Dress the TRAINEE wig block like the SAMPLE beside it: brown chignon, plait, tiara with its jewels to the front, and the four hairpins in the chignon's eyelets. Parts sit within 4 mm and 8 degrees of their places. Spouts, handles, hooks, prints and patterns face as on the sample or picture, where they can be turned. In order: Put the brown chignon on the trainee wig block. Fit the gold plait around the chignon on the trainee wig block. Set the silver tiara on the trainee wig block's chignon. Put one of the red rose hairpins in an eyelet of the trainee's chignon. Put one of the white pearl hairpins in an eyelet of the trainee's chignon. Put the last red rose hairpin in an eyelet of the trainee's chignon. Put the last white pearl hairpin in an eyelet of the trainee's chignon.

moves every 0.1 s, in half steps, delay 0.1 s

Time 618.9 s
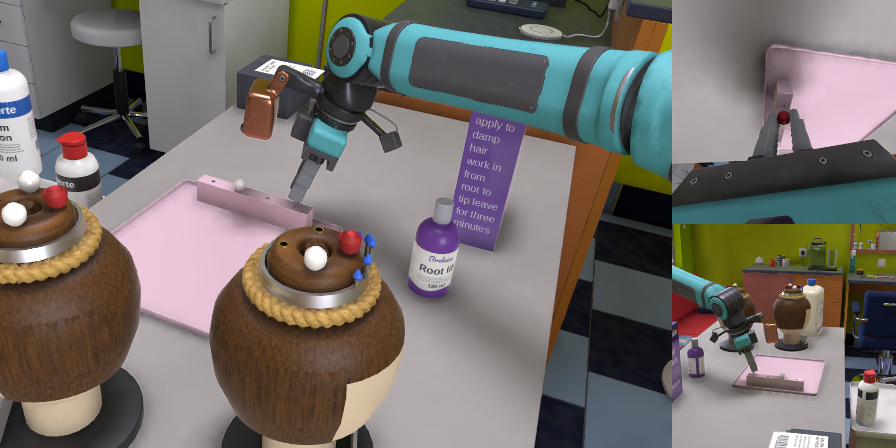C532 R496615456466594501496500400017

R502384443
R501402409
R500418385
R502428371
R502432365
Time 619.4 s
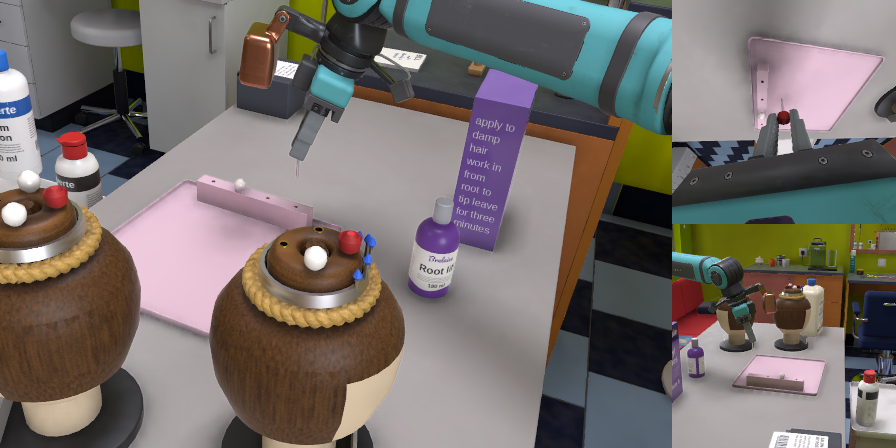C532 R496595442466594502496500400017

R504434365
R502434363
R502434363
R502432363
R504434363
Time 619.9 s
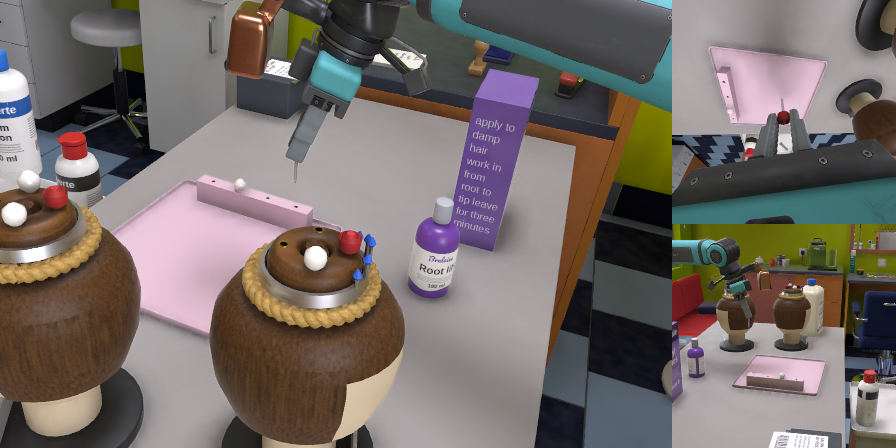C532 R496582415466594502496500400017

R504432365
R504432365
R502434363
R502434363
R502434363
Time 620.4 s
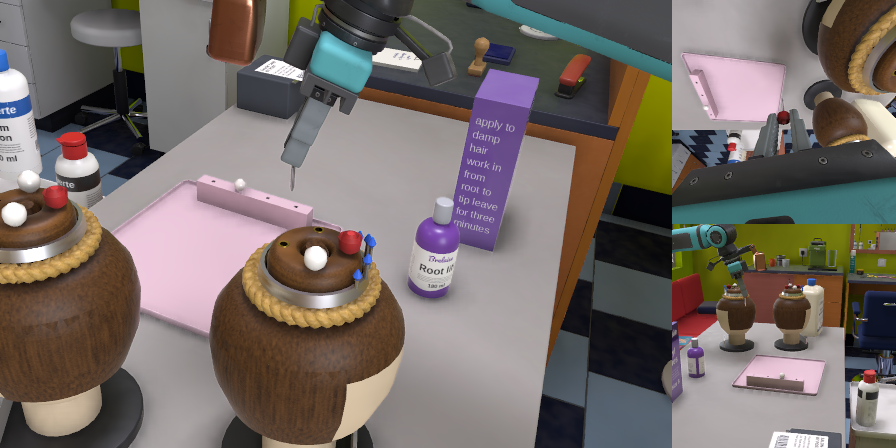C532 R496568387466594502496500400017

R502432365
R502436369
R504448385
R502464405
R501490436
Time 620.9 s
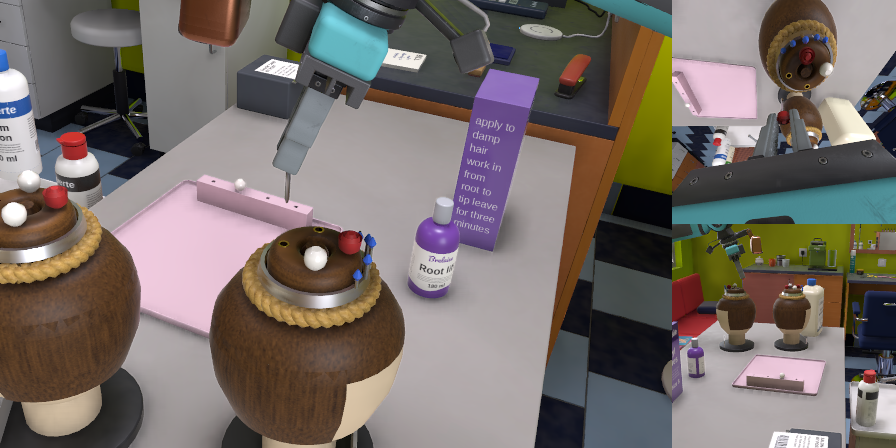C532 R496556361466594502496501400017

R502510462
R502518482
R503516494
hold
hold
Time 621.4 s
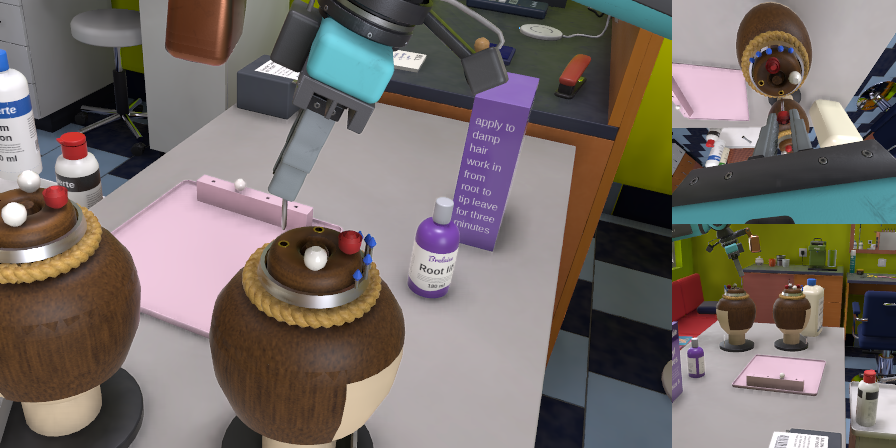C532 R496558355466594501496500400017

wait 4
R502500500
hold
hold
hold
R504500498
R506504497
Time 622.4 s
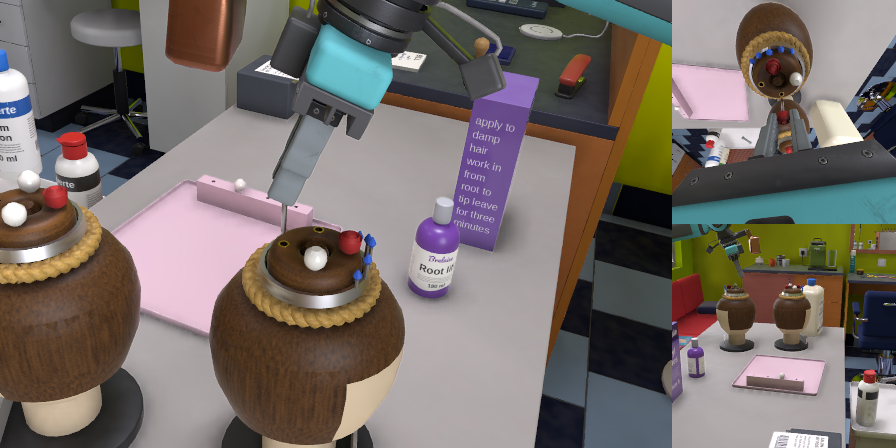C532 R496559355466594501496500400017

R506512497
R504518498
R502524498
R502528498
R504532500
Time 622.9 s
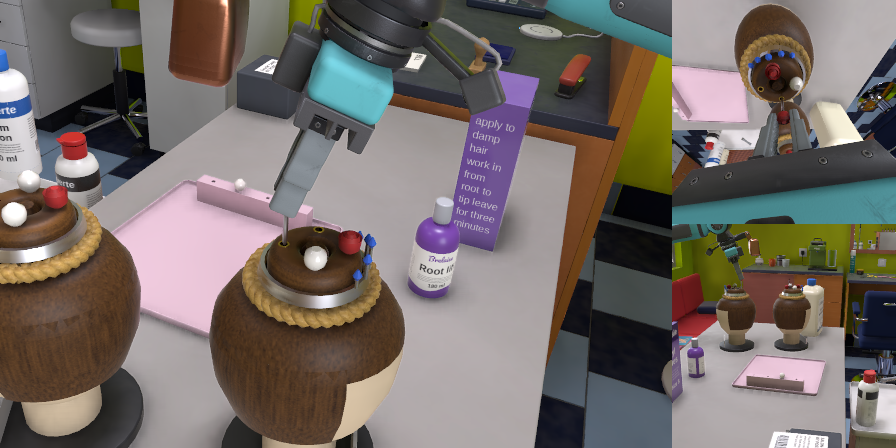C532 R497562355466594501496500400017

R504534500
R502532500
R502530498500500500500
R502520498
R504512498
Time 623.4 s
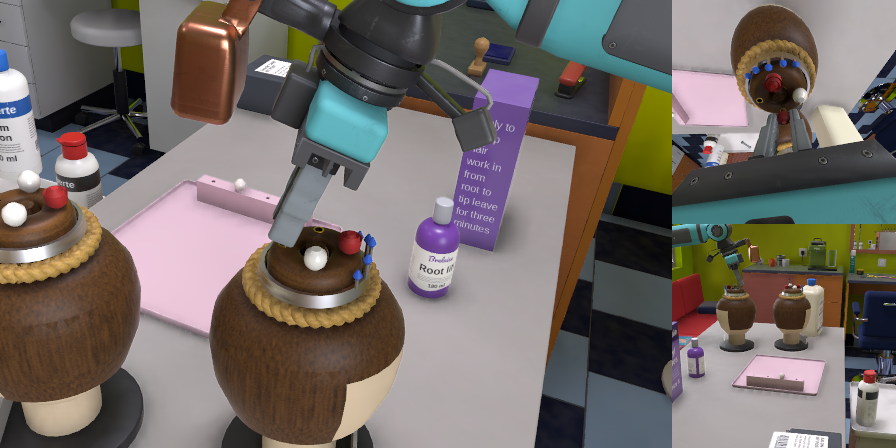C532 R497569355466594501496500400017

hold
hold
hold
hold
R502500500500500500510
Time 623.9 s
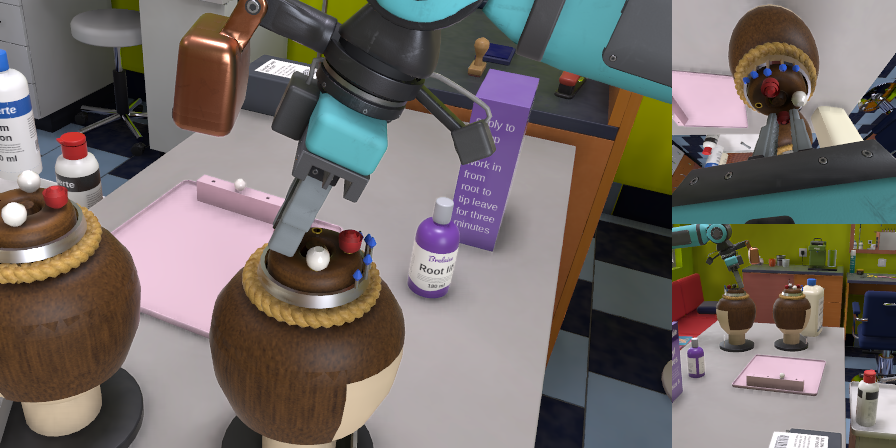C532 R497570355465594501496500400017

R502498500500500500508
hold
hold
hold
hold
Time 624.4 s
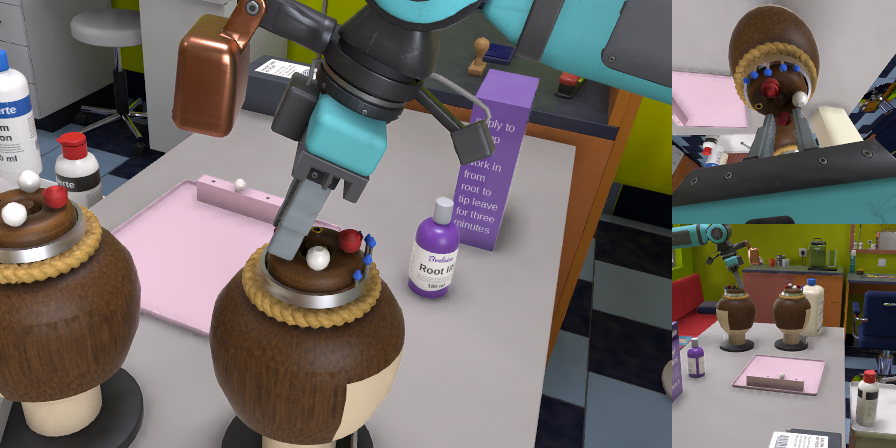C532 R497570355465594501496500400025

R502478500
R502460502
R501446510
R497446524
R492460555
R485476586500500500507
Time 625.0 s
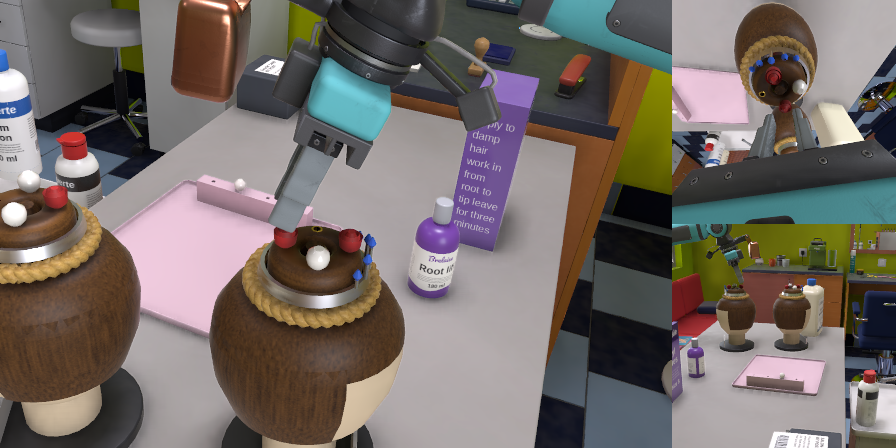C532 R497562357465594501496500400025

R480502613
R477520625
R477540629
R477552629
R479560627
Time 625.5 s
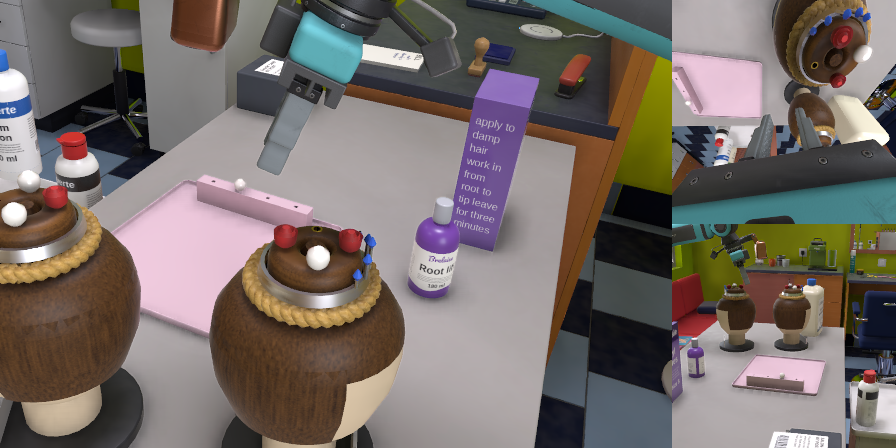C532 R492564380466594501496500400032

R479564625
R479564623
R479566623
R479564623
R479564623502502500500
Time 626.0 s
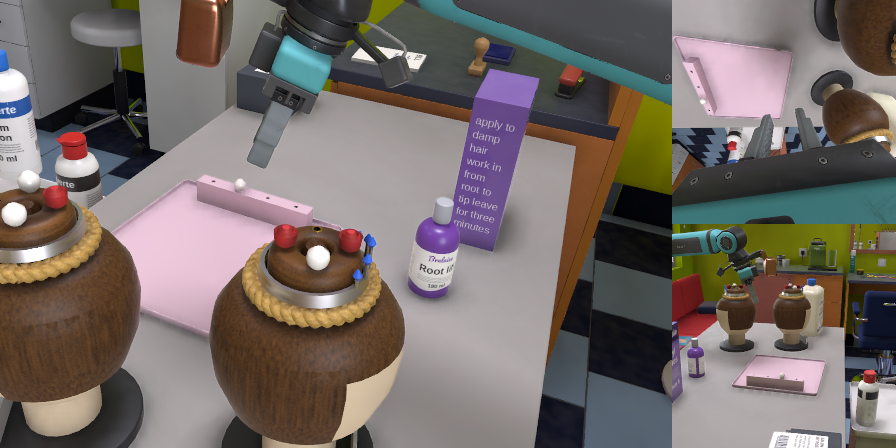C532 R487578405466594501496499400032

R479564623
R479564623
R479564623
R479564623
R479564621
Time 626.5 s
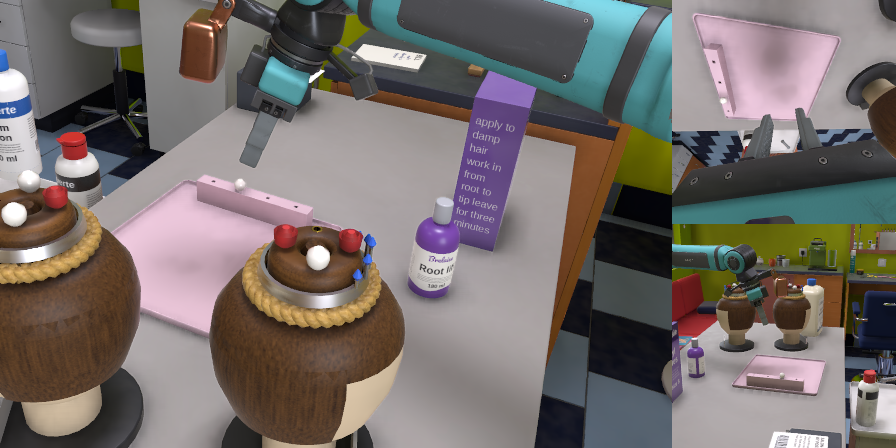C532 R482591431466594501496500400032

R479564623
R477564623
R479564621
R481566607
R487564586
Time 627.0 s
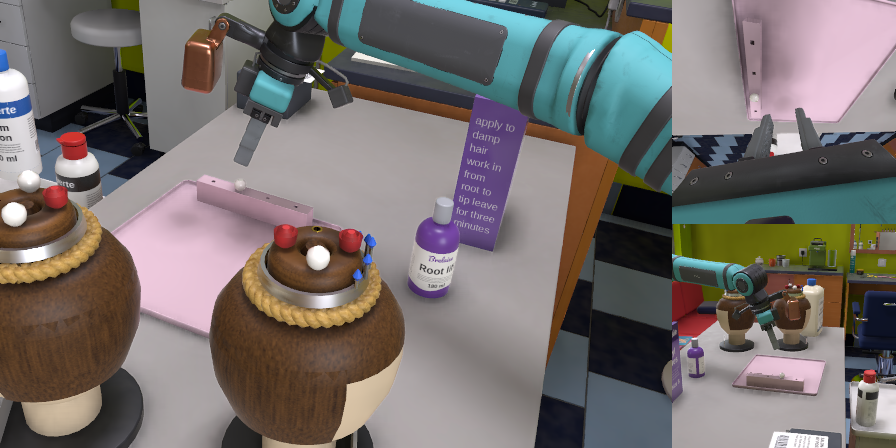C532 R476605456466594501496500400032

R492556553
R497544528
R499528510
R502516502
R502508500
